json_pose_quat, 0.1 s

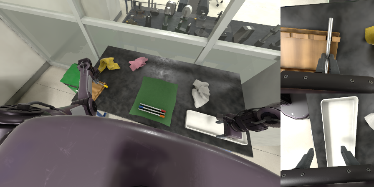R 329 -388 934, 0 0 -100, 100 -4 0, 71. L 502 492 830, 0 0 -100, 98 -19 0, 9. Base. Head 15 62. Camera 118 16 1558, 45 12 -88, 26 -97 0
{"right": {"position": [0.329, -0.388, 0.934], "rotation": [0.000, 0.720, 0.694, 0.002], "gripper": 0.071}, "left": {"position": [0.502, 0.492, 0.830], "rotation": [0.000, -0.772, -0.636, 0.001], "gripper": 0.009}, "base": [0.000, 0.000, 0.000], "head": [0.261, 1.082]}

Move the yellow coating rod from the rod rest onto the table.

{"left": {"position": [0.502, 0.493, 0.833], "gripper": 0.007}}
